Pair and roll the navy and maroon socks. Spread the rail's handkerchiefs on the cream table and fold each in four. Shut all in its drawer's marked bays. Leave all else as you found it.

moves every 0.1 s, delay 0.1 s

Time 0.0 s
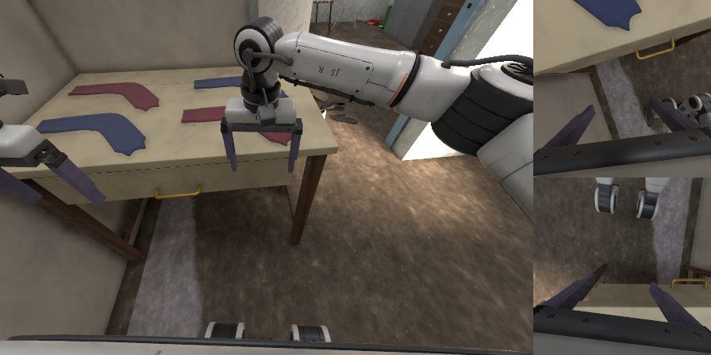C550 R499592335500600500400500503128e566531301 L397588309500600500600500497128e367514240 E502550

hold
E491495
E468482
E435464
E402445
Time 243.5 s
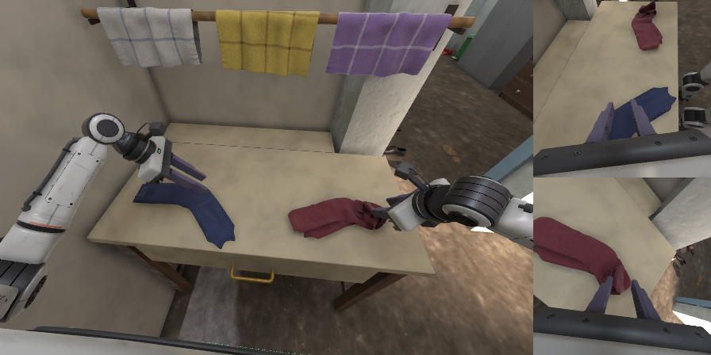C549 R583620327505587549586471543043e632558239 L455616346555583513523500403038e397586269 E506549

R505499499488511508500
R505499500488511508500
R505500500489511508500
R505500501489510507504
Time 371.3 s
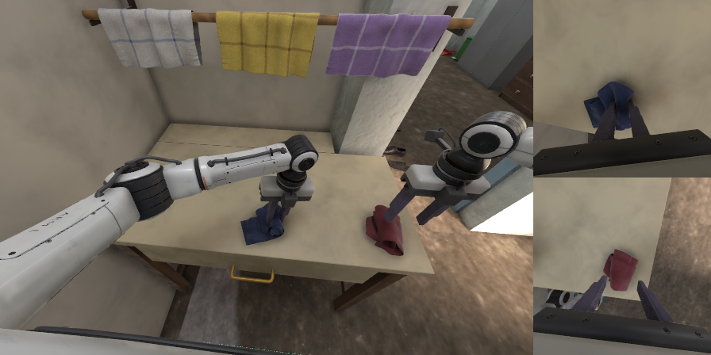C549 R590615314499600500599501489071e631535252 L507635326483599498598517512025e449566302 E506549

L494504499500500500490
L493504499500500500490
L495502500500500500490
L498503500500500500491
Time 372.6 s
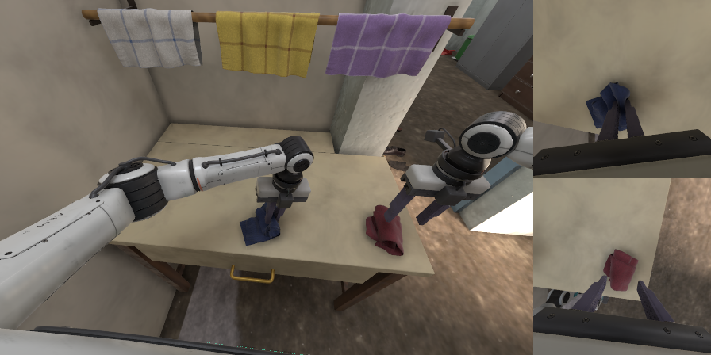C549 R590615314499600500599501489071e631535252 L505636326483598497598517512014e446567302 E506549

hold
hold
hold
hold
L498499501501499495500
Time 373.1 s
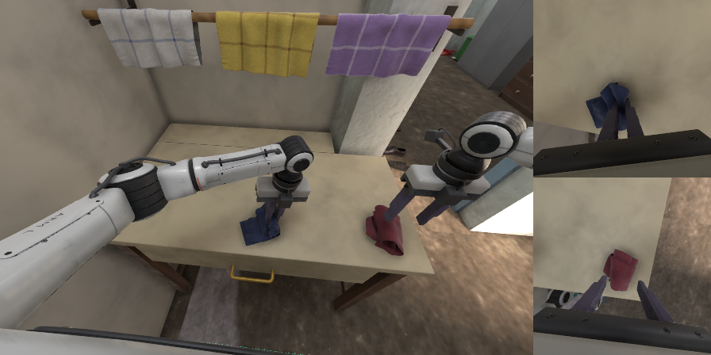C549 R590615314499600500599501489071e631535252 L505636326483599498598517512014e446567302 E506549

L498496501502499490500
L498494500502499487500
L497492499502498485500
L495491499502498485500
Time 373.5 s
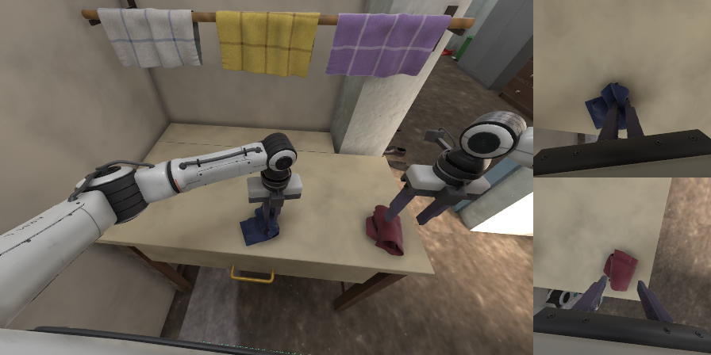C549 R590615314499600500599501489071e631535252 L504633325498600500599502514013e437568301 E506549

L492491499502497485500
L489491499502497485500
L487492498503497486500
L486495497503496486500
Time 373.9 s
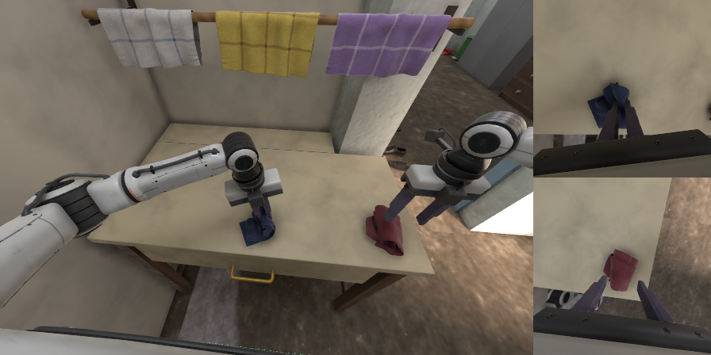C549 R590615314499600500599501489071e631535252 L500629325521598504596479518013e419571296 E506549

L486498497503496486500e459503476
L485501497503496486500e460501474
L486503496503496486500
L487505496503497486500
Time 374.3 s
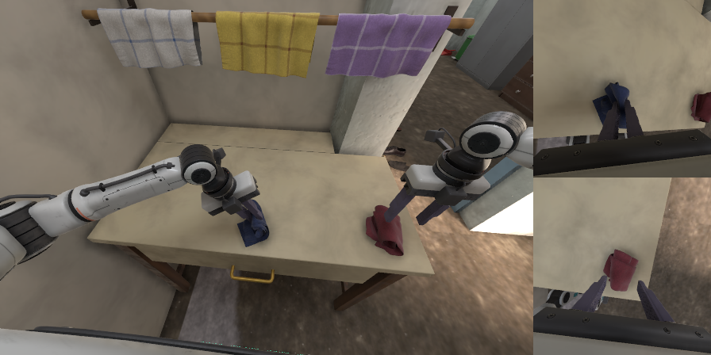C549 R590615314499600500599501489071e631535252 L494629324540591511588459522013e401573286 E506549

L489505497503498487500
L491506498503498488500
L493508498504498488500
L495508498504498489500
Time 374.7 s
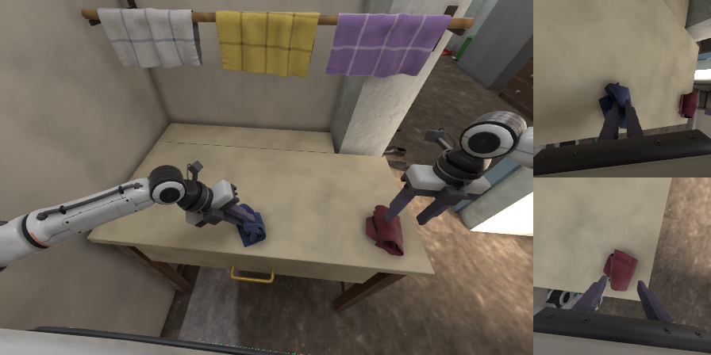C549 R590615314499600500599501489071e631535252 L489631322556581516578442523013e388573273 E506549

L496507499503498491500
L497505500
hold
hold
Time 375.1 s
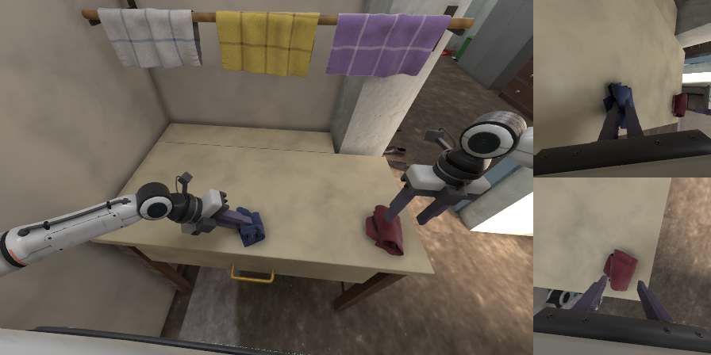C549 R590615314499600500599501489071e631535252 L488634322564574520571433522013e383573266 E506549

hold
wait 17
L507499502500502500500
L515498505499504501500
L521498506499505502500
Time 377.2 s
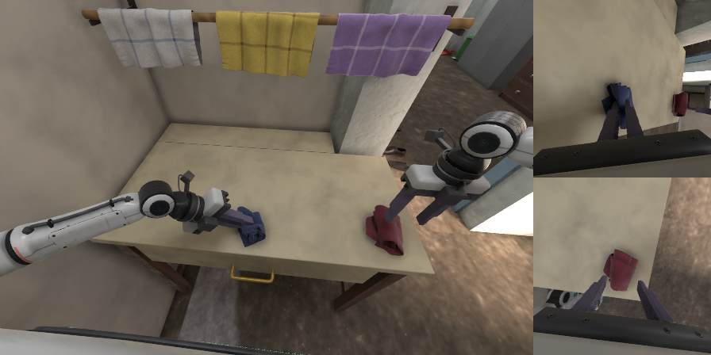C549 R590615314499600500599501489071e631535252 L490633323564575519572434521013e384574267 E506549

L524498504499506502500
L527499502500506501500
L529499500500506501500
L532499499500507501500
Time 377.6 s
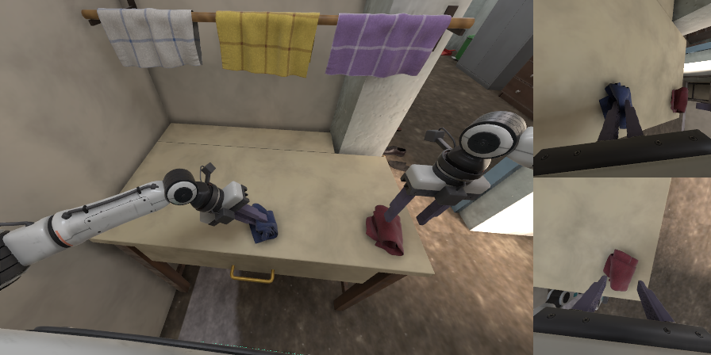C549 R590615314500600500599501489071e631535252 L500633324563577512576436515013e393577275 E506549

L534499498500508501500
L535500497500508500500
L536500497501508500500
L537500496501507501500
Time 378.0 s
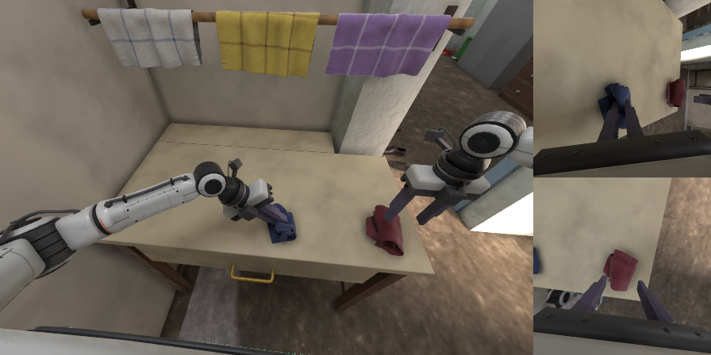C549 R590615314500600500599500489071e631535252 L515633323562578504578438507013e406581283 E506549

L537499496500506500500e533500516
L536500496500506500500
L536500496501506500500
L535500495501506500500
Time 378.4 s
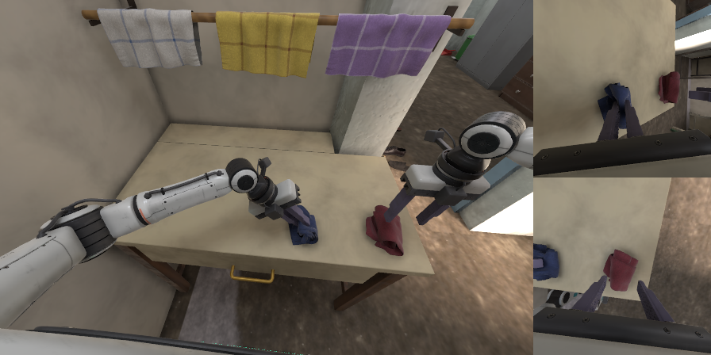C549 R590615314500600500599500489071e631535252 L532633321562579498579438499013e420581290 E506549

L534500496500505499500
L532500496500505499500
L530500496501505500500
L527500496501504500500
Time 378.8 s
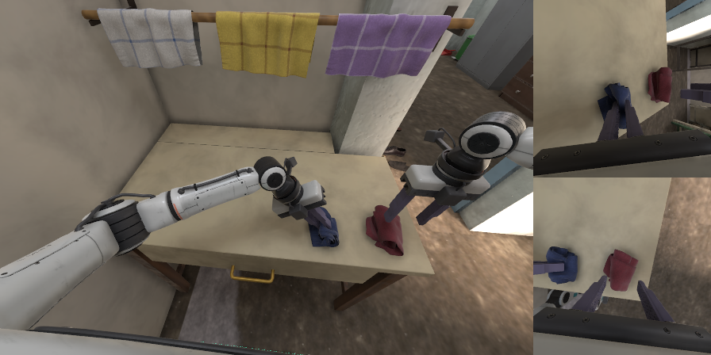C549 R590615314500600500599500489071e631535252 L547633319561579493578438492013e435582293 E506549

L525500496501503499500
L522501497500502499500
L518501498500501500500
L511500499501501500500
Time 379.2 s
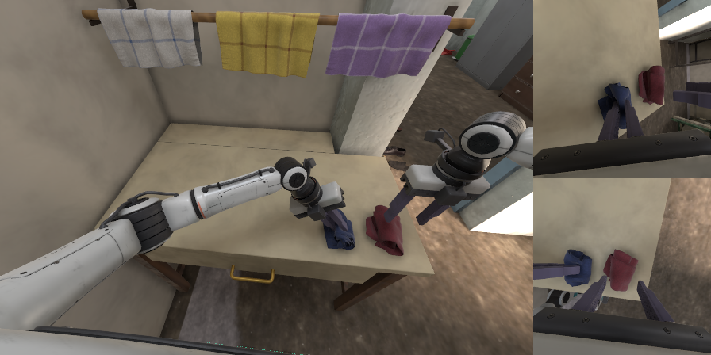C549 R590615314500600500599501489071e631535252 L557633317561578491578438490013e446581293 E506549

hold
hold
hold
hold
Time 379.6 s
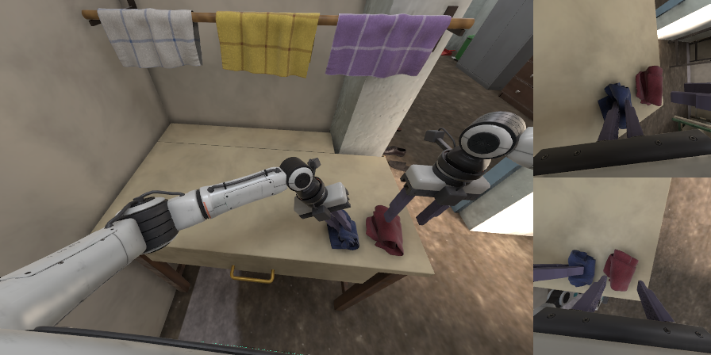C549 R590615314499600500599501489071e631535252 L559633317561579491578438489013e448580293 E506549

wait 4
L496498501499501498500
L492495501499501496500
L490496501499501495500
L491499501499501494500
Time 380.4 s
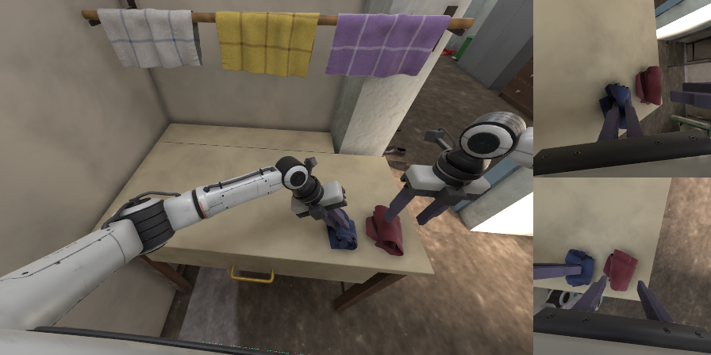C549 R590615314499600500599501489071e631535252 L557632317563577490576436489013e446581293 E506549

L492504501499500494500e484506496
L492507501500500495500
L495505501500500497500
hold
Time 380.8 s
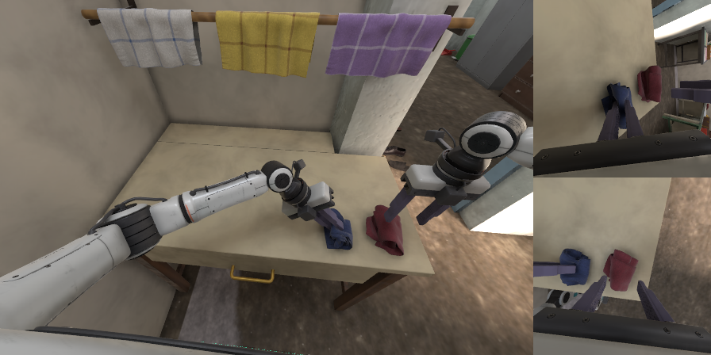C549 R590615314499600500599501489071e631535252 L553633318569571489571430490013e439584291 E506549

hold
hold
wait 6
L501499500500500500504
L502498500500501500510
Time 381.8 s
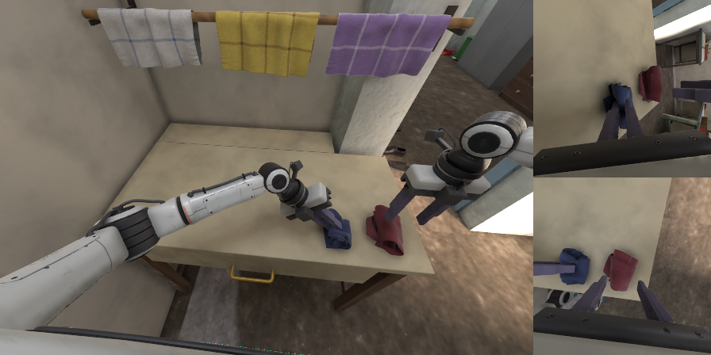C549 R590615314499600500599501489071e631535252 L553633318570571489570429490013e439584291 E506549

L502497499500501500509
L503496499500500499512
L503495500
L503496500501500500521
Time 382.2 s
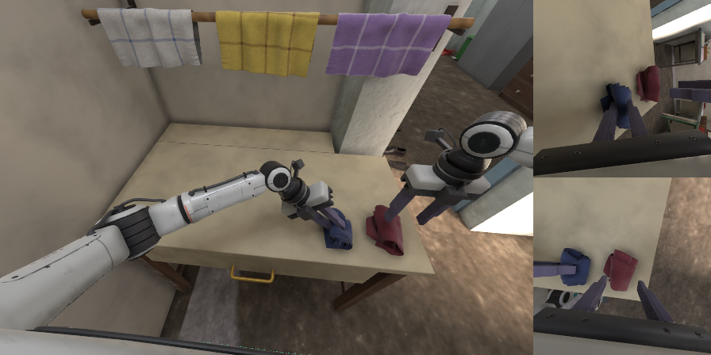C549 R590615314499600500599501489071e631535252 L554632318570571489570429490023e439584291 E506549

L503496500
L502497499
hold
hold
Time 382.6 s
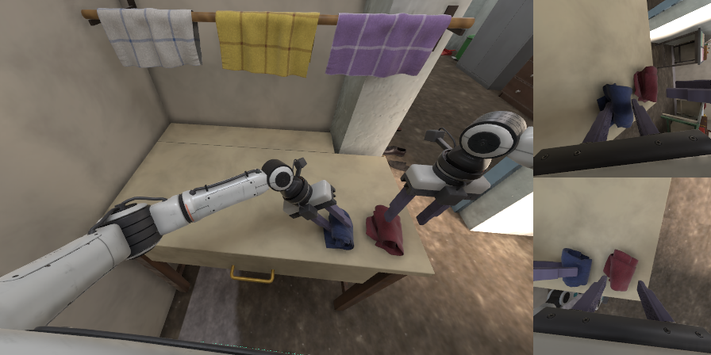C549 R590615314499600500599501489071e631535252 L555630318570571489570429489044e440583292 E506549

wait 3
L495495501
L489490502500500501500
L485486503500500502500
L483484503500500502500
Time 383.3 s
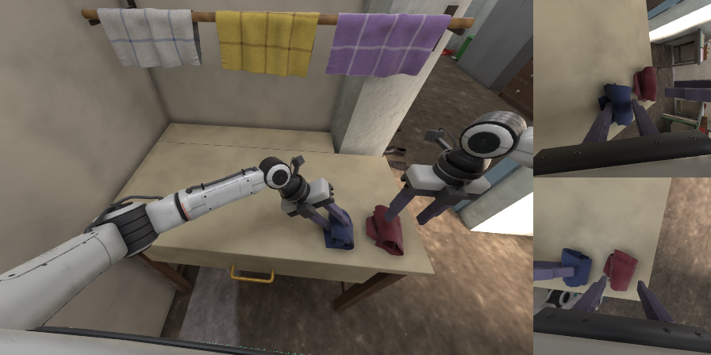C549 R590615314499600500599501489071e631535252 L552628318569571490570430489044e438582292 E506549

L482483503500500502500
L482484503
L485486502500500501500
L488489501500500502500
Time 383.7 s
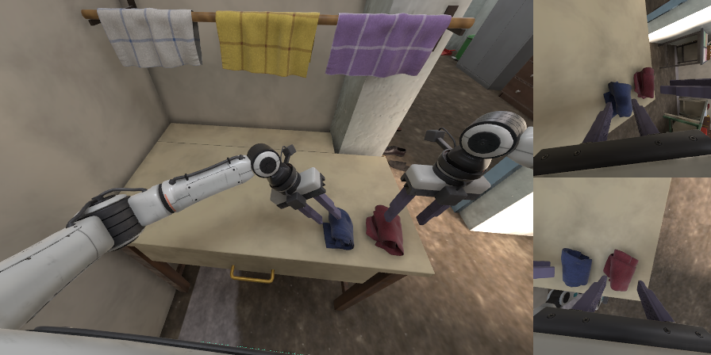C549 R590615314499600500599501489071e631535252 L545621320568573490572432489044e431579294 E506549

L493494501
hold
hold
hold
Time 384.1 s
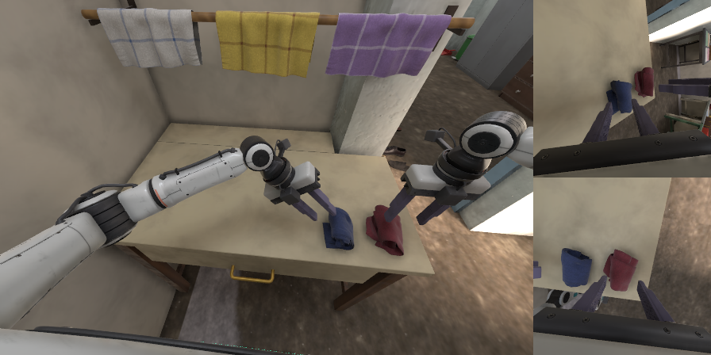C549 R590615314499600500599501489071e631535252 L541618320566574490573433489044e429578295 E506549

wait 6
R498498501501502501500 L497498501503502501500
R496497501502505502497 L493496502505504502500
R496496502502506502500 L491496503506505503500
R496495502503507503500 L491496503507506504500
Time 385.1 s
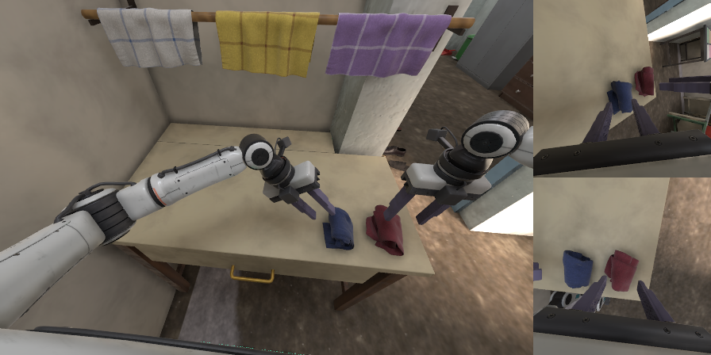C549 R590614315498600502599502486071e631535251 L540617320565576491574435485044e428576295 E506549

R495495503503507503500 L491495503508506504500
R494495502503507503500 L491495503508506504500
R494494503503508503500 L490495503508506504500
R494494503503509503500 L489494504508507504500
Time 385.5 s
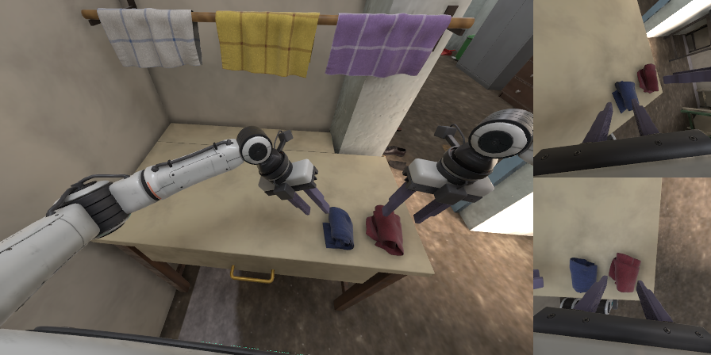C549 R587612316494600506597507475068e632535249 L536615322560580495576442471044e427573297 E506549

R493494503503509503500 L488494505509507505500
R493494504504509504497 L488494505509507505500
R494493505504509504500 L488494505510508505500
R493493504504509504500 L488493505510508505500
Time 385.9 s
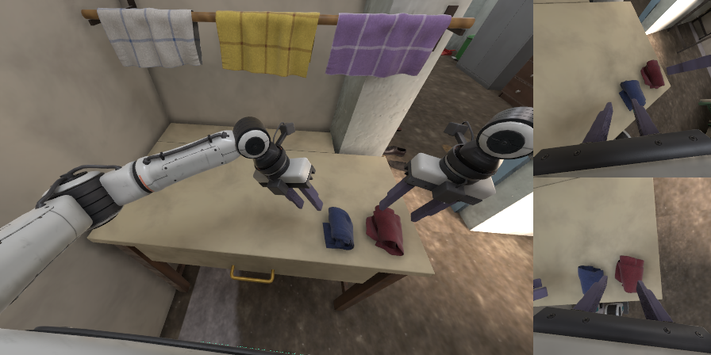C549 R585609317491599513592513463068e633535247 L531612324554584500575452455044e425569299 E506549

R492493505504510504500 L488493506510508506500
R492493505504510504500 L488492507511508506500
R492492505504510504500 L487492507511509506500
R491492506504511504497 L487492507511509505500
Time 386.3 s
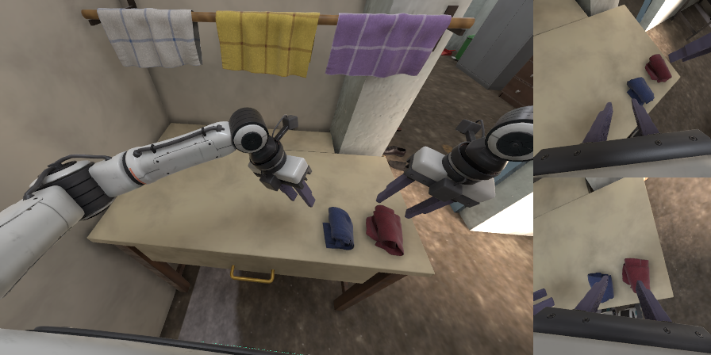C549 R581606319487597520584521450065e634535245 L525609327547588508572467439044e423564301 E506549

R491492506504511504500 L486492507512509506500
R491492506504511504500 L487491508512509506500e493485503
R491492507505512505500 L487491508512509506500
R490491508505512505500 L487491509512509506500
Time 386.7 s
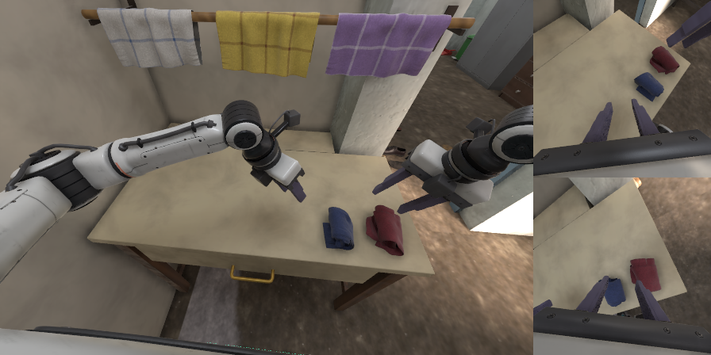C549 R577603322486595529573530439062e634535244 L520606330541589518564485425044e420559302 E506549

R490491508505512504500 L487491509512510506500
R490491508505512504496 L486490509513510507500
R490491508505512505500 L486489509513510507500
R489491508505512505495 L487490509513510507500
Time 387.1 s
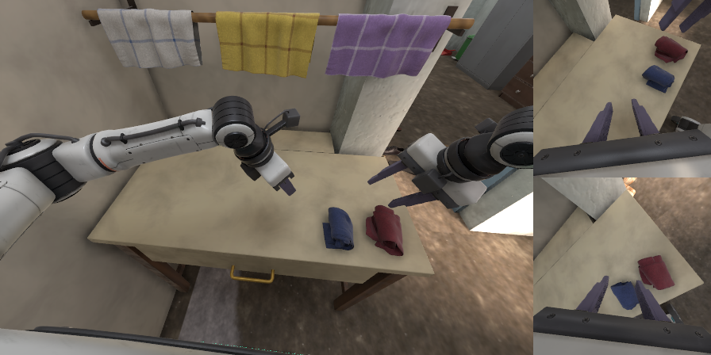C549 R573599325486591539558539429062e634535244 L514601334536588529553506415044e416554302 E506549

R489491508505512505500 L487490510513510506500
R489490509505512505500e499497506 L487489510513510506500
R490490509505513505500e497496508 L487489510513510507500
R489490509505513505497 L488489510514510507500
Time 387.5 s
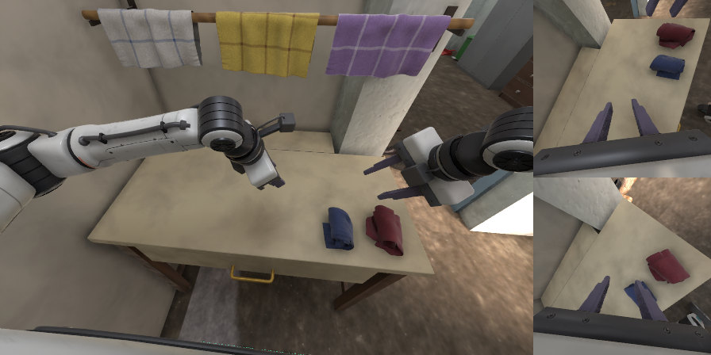C549 R568595329487587548541549423057e633535246 L508597338533585542537529412044e411550301 E506549

R489491509505513505500 L488489511514510507500
R489490510505513505500 L488489511514510507500
R489490510505513505500 L488488510513511507500
R490491509505512505500 L489489510512510506500
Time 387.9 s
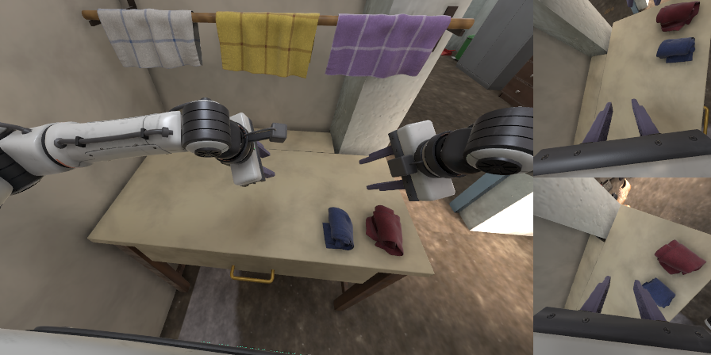C549 R564590333491582557521558421054e631534251 L502592343532578554520550416044e406547300 E506549

R494495505503507503500 L493493506508506504500
hold
hold
R500500500500500500500
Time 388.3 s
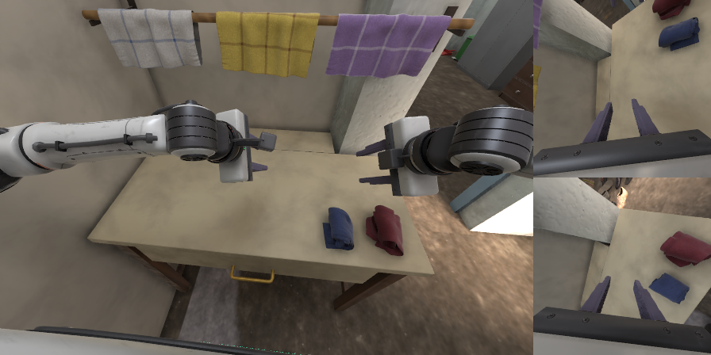C549 R561588336494579562509562422054e629535255 L499589345533573560508561421044e402545298 E506549

hold
R499499501500501500497 L499500501501500500500
R495496504502506502500 L495495505506504502500
R491492508504510504500 L491491509511508505500
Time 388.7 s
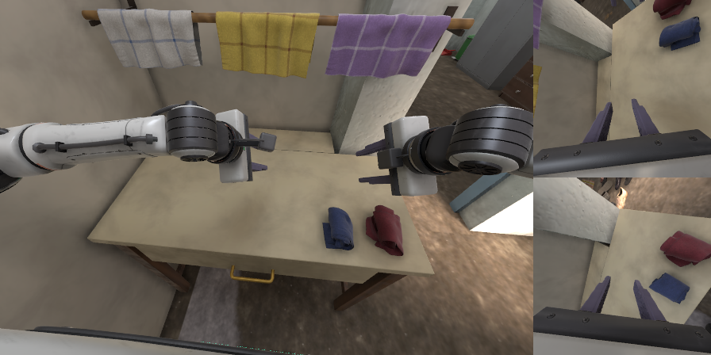C549 R560588336495578562507562422054e629535256 L499588346533572561507563422044e402545298 E506549

R489490510507511504500 L489488510514509506500
R489489511509510503500 L489487511515507505500
R489489512513506501500 L489487512515502502500
R489488513516502499500 L488488513516497500500
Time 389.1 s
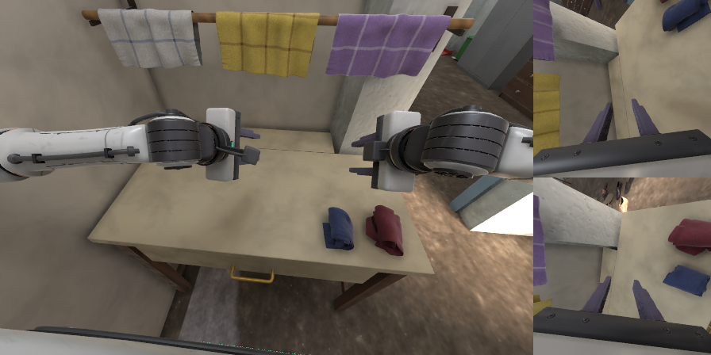C549 R556583341501570571492571430051e625536262 L494583350535560571494578437044e396544294 E506549

R488487514518501498500e491507511 L489487513517496498500
R488487514518501498500e488509513 L489486514517496498500
R487487515518501498500e487511514 L489486514516496498500
R488487515518501498497e488512513 L490486514516496498500
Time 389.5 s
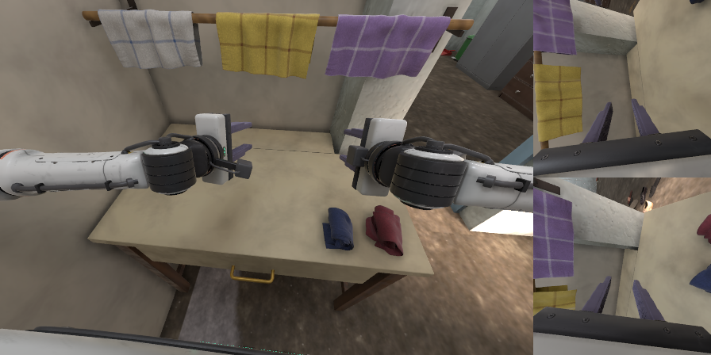C549 R550578347504549587493587451051e621539268 L489577356532540586499591458044e393548291 E506549

R488487516517501498500e485512514 L491486515516496499500
R488487516517501498500e486512513 L490487515516496499500
R488487516517500498500 L491487514516497498500
R488487515517500498500 L491487514515497498500e501507498
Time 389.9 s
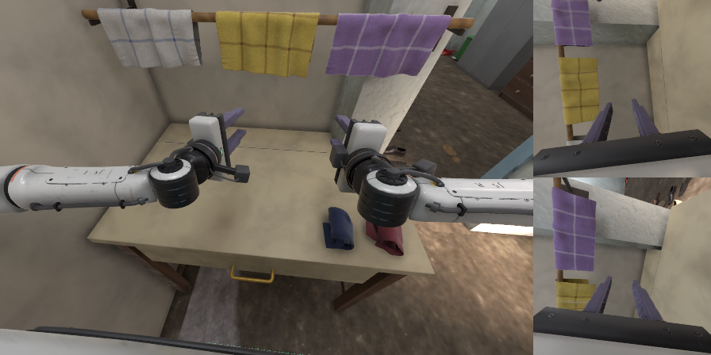C549 R545572354507524597496597476048e614544274 L485571363528517595503598481044e392553289 E506549

R488488515516501498500 L492487514515497499500
R488488515516501498500 L492487514515497499500
R488488515516501498500 L492488513514497498500
R488488514515501498500 L493488513514497498500
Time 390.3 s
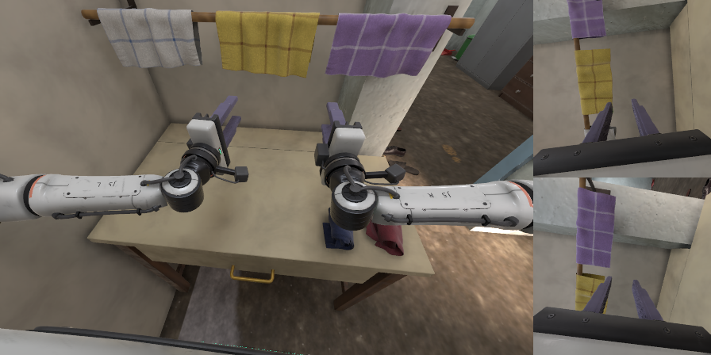C549 R540566361508500600499600501048e607550279 L481566369523495597505600504044e393557288 E506549

R489489514514500498500 L493488513514497499500
R489490514514500498500e481505510 L493489512513497499500
R489490513513501499500 L494489511512497499500
R489489513513501499497 L494490511512497499500
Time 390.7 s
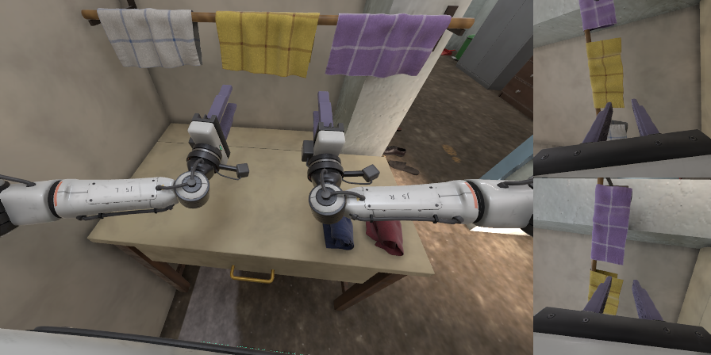C549 R535561367509477597502597523048e599553283 L478560375519475595507597525044e395561288 E506549

R490491512512500499497 L494490511512497498500
R490491511512500498500 L495491510511498498500
R490492511511500498497 L495492510510498499500
R490492510510500499500 L495492509510497499500e510501506
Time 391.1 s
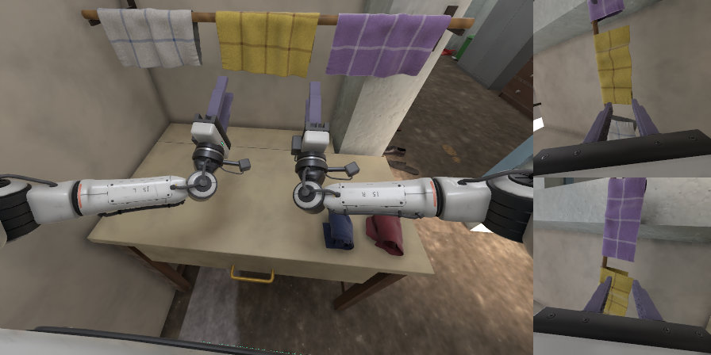C549 R530557372509459591504591541045e590556287 L476556379514458590508591541044e399564290 E506549

R492493510510501499500 L495492509509497499500
R493493509509501499500 L496492508509498499500
R492494508508500499500 L496494508508498500500
R493495507507500499500 L496495506507498500500
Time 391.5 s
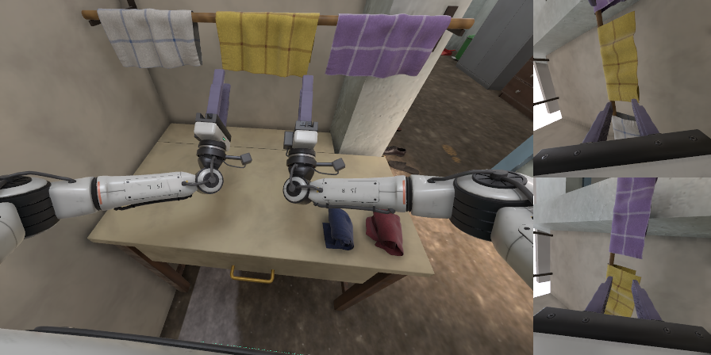C549 R526554377509446584506584554045e582559289 L474553383511445583507584554044e404565292 E506549

R496497505504500499500 L498496503
hold
R500500500500500500500 L500500500
hold
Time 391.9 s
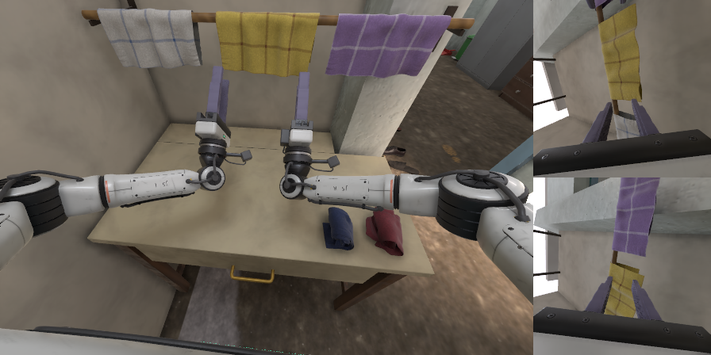C549 R525553378509441581507581558045e578560290 L473552384509441580507581558044e407566293 E506549

R500500500
R500500500 L500501500
R500505500e499503501 L500505500e500505501
R500513500e499511501 L500513500e500513501
R500520500e499519500 L500520500e501520500
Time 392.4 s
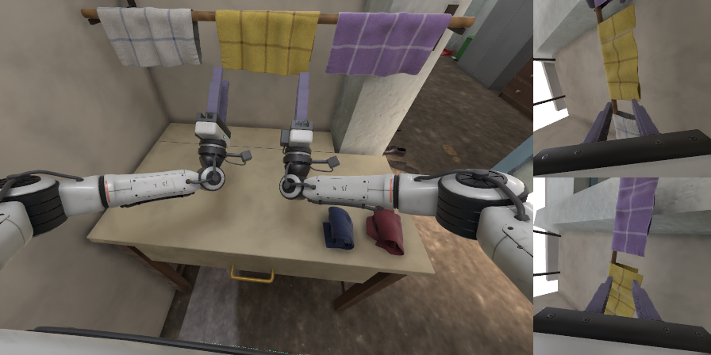C549 R525553378509441581507581558045e577559290 L473552385509442581507581558044e406565294 E506549

R500524500e498522499 L500523500e502522500
R500523500e498521500 L500522500e502521500
R500519500e500519500 L500519500e501519501
R500511500e502515501 L500512500e499516501
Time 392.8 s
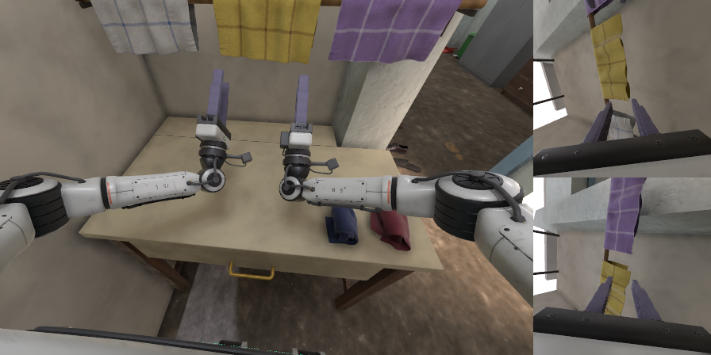C549 R525555378509441581507581558045e577559290 L473553385509441581507581558044e407566293 E506549

Le499508501
R500500500 L500500500
hold
hold
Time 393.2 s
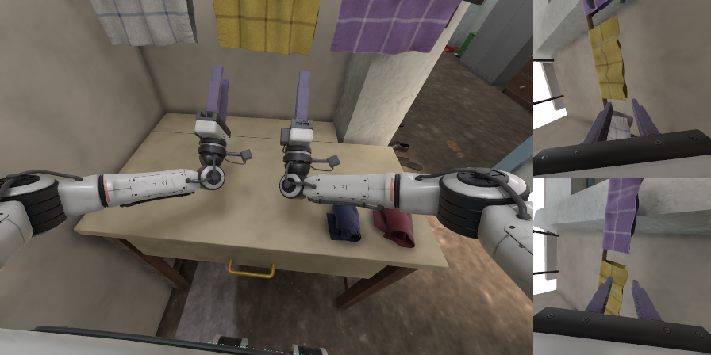C549 R525552378509441581507581558045e578559290 L473551385509441581507581558044e406566294 E506549

hold
R500498505501500500500 L501497505501500500500
R501495511 L501494510
R502493515501500500500 L501492514501500499500
